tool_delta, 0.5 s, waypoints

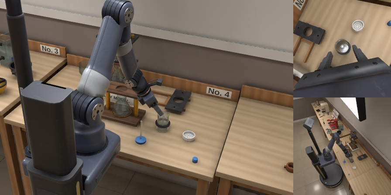R 90 1015 1466, 53 83 16, 29 0 -96, 67. Base. Camera 1878, 2 55 84, 100 -4 0

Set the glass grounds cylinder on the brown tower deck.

R496499505500501500513 B500500500
